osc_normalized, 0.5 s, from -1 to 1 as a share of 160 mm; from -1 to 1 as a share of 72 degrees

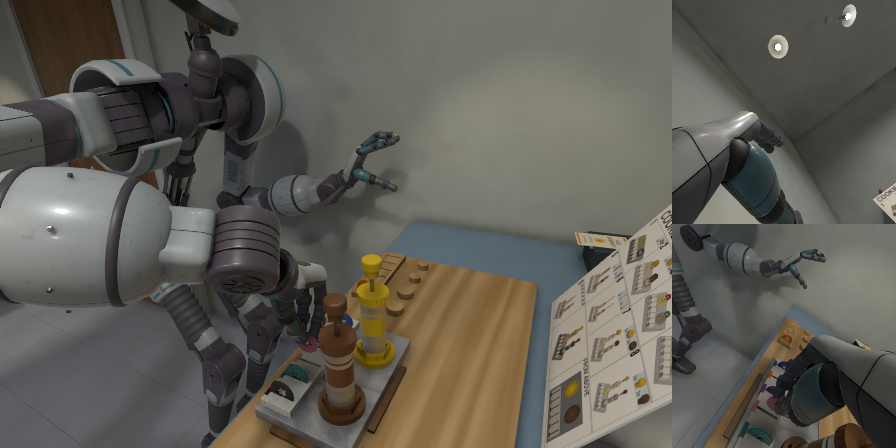R 559 -282 127, -1 4 -100, -1 100 4, 0, tips 21 51 153, 34 68 154, 9 68 154. L 477 313 250, 100 -1 -2, -1 9 -100, 119, tips 21 14 152, 30 -130 154, 6 -130 154. Base. Camera 876 -690 543, -47 79 -40, 87 49 -5

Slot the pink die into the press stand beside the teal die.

[0.002, 0.012, -0.088, 0.000, 0.000, 0.000, 0.99, 0.000, 0.000, 0.000, 0.000, 0.000, 0.000, 0.000, 0.000, 0.000, 0.000, 0.000, 0.000, 0.000, 0.000, 0.000, -1.00, 0.000, 0.000, 0.000, 0.000, 0.000, 0.000, 0.000, 0.000, 0.000, 0.000, 0.000, 0.000]
